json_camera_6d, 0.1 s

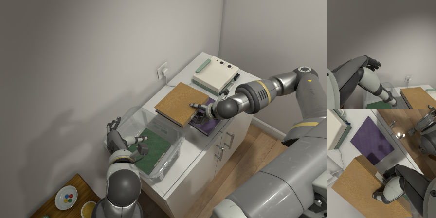R 127 0 944, -75 -30 59, 29 65 70, 25, tips 14 19 104, 18 57 105, 4 57 105, -10 57 102, -23 59 92. L -93 58 631, 39 -28 88, 84 50 -21, 81, tips 13 10 103, 18 -89 104, 3 -89 105, -11 -90 102, -24 -88 86. Camera 1798, -13 -57 -81
{"right": {"position": [0.127, 0.000, 0.944], "rotation": [0.594, -0.699, 0.397, 0.292, 0.648, 0.704], "gripper": 0.025, "thumb": [0.014, 0.019, 0.104], "index": [0.018, 0.057, 0.105], "middle": [0.004, 0.057, 0.105], "ring": [-0.010, 0.057, 0.102], "little": [-0.023, 0.059, 0.092]}, "left": {"position": [-0.093, 0.058, 0.631], "rotation": [0.376, -0.823, -0.425, 0.842, 0.496, -0.215], "gripper": 0.081, "thumb": [0.013, 0.010, 0.103], "index": [0.018, -0.089, 0.104], "middle": [0.003, -0.089, 0.105], "ring": [-0.011, -0.090, 0.102], "little": [-0.024, -0.088, 0.086]}}

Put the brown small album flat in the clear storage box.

{"right": {"position": [0.077, 0.016, 0.925], "rotation": [0.587, -0.703, 0.401, 0.280, 0.641, 0.714], "gripper": 0.010, "thumb": [0.014, 0.049, 0.092], "index": [0.017, 0.040, 0.100], "middle": [0.003, 0.048, 0.102], "ring": [-0.010, 0.053, 0.101], "little": [-0.023, 0.059, 0.092]}, "left": {"position": [-0.093, 0.059, 0.631], "rotation": [0.377, -0.823, -0.426, 0.841, 0.496, -0.215], "gripper": 0.081, "thumb": [0.013, 0.010, 0.103], "index": [0.018, -0.089, 0.104], "middle": [0.003, -0.089, 0.105], "ring": [-0.011, -0.090, 0.102], "little": [-0.024, -0.088, 0.086]}}
